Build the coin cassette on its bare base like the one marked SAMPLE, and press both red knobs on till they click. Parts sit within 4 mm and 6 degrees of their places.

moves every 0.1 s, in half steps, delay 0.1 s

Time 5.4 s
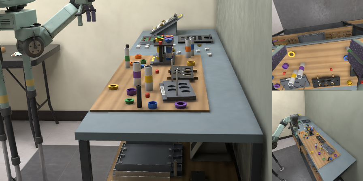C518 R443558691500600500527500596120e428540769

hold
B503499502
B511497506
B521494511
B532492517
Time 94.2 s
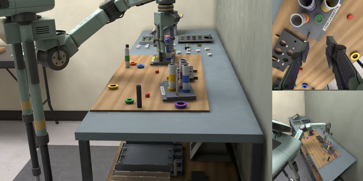C518 R531578636499600499412499452036e472543700

R451506599500502500500
R451506599500504502500
R453506597
R451506601502502502500
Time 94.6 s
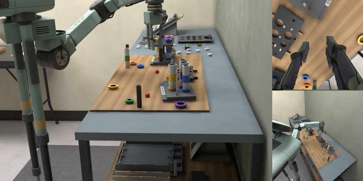C518 R521580656500600499412499453036e459545717

R453504599502502500500
R451504601
R453506599500502502500
R453506599500504502500
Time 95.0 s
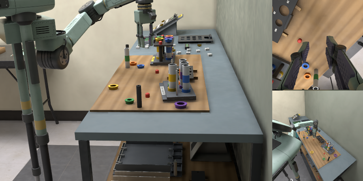C518 R510581678500600499411500455036e443550730

R453506601e411502528
R451506601502502500500e408496521
R451504599502502500500e416506518
R453506599e416498509
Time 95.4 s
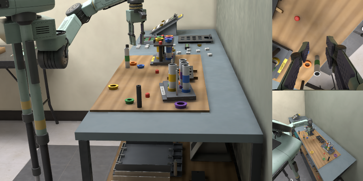C518 R499582702500600500410500457036e420554738

R458506590500502502500e426496504
R459504584e440506506
R466508568502502500500e449500500
R476512552502502500500e455490495
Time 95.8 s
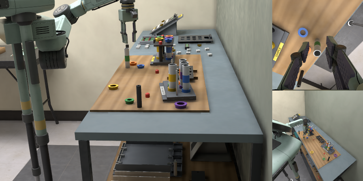C518 R491583719500600499409500458036e409554739

R485512531e473492494
R494512515e488498498
Re496502501
hold
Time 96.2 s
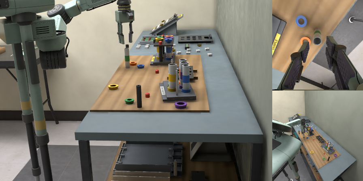C518 R488586727500600500409500459036e402553738

R500500498
hold
R500504500
R500524498
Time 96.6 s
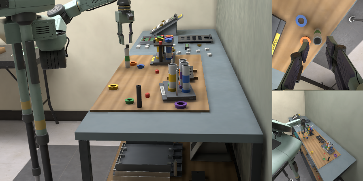C518 R487586727500600500409500459036e402553738

R499546496
R500556498
R500554500
R500540500
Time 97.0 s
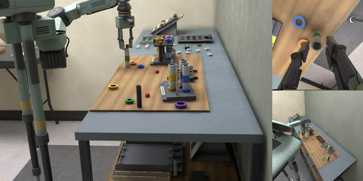C518 R487594726500600500409500459036e401557740

R500524500500500500464
R500514500
R500508500
hold
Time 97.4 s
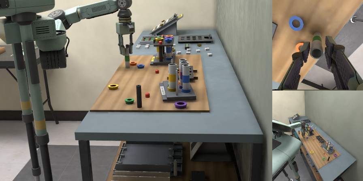C518 R487600726500600500409500459029e401560741

hold
R503482493
R507468483500502500500
R519468456500504500500
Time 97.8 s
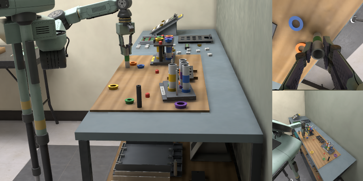C518 R488600726500600500409500459022e401559740

R532478432502508502500
R539486417502508502500
R544488406502510502500
R543488404502510500500
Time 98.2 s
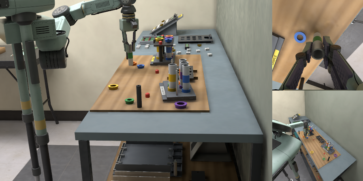C518 R495594711499600502407500463022e414553738

R545488402502510500500
R544488406502508500500
R544488406502508500500
R544488406502508500500e591496471
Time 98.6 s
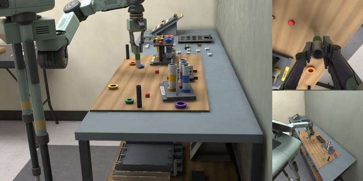C518 R503592692499600504405500470022e427548734

R543488404502510500500e596502466
R544490406502510502500
R546488406502510500500
R544488406502508500500
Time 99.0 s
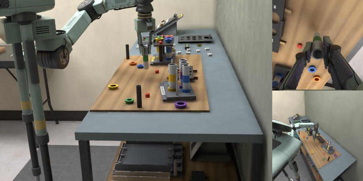C518 R513589669498600507403499477022e450545723

R543488404504508499500e589508439
R543490404504510499500e589516435
R546490406502510500500
R544488406502508500500
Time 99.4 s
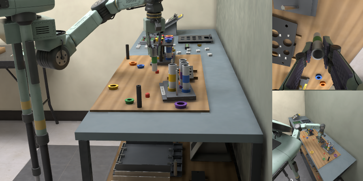C518 R521587651498600509402499483022e464546712

R543488404502510498500
R542490410502510498500
R538492419502508500500
R530502436502506500500
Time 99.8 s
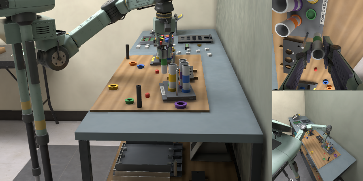C518 R530584631498599511401500489022e477544694

R521514456502504498500
R512518476
R505516491
hold
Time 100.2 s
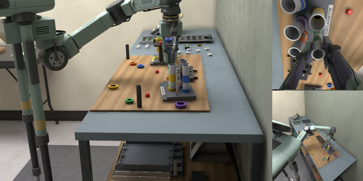C518 R535586621499599513400500492022e483545684

R500504502
R500500500
hold
R500502500
R504512497500502502500
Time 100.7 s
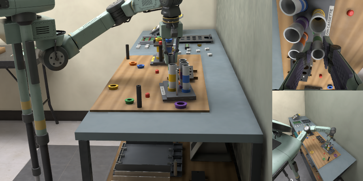C518 R535587621499599512400500492022e483545684

R505524495503502504500
R505526495503500504500
R502518498
R500510500
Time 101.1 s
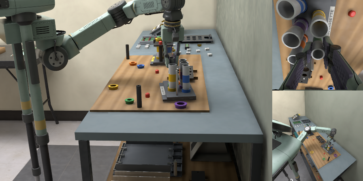C518 R536592620497599514400498493022e484548683

R500506500
R500504498498500500500
R500504498496500499500
R499506504490500500500
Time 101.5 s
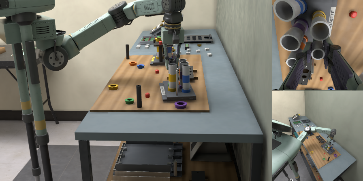C518 R536593620497599513400498493022e485548683

R498508512484500499500
R498510514484500499500
R498508511488500500500
R499506504
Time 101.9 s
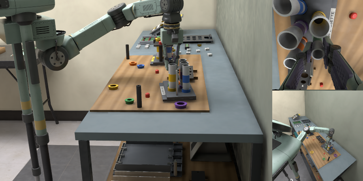C518 R536595622498600504400499493022e483551690

hold
hold
hold
hold
R500500500500500500510
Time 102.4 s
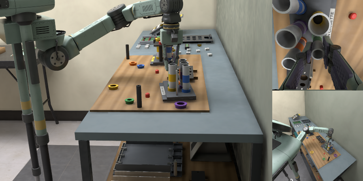C518 R535595622498600501400498493022e483552692

R500500500500500500509
hold
hold
R500490500
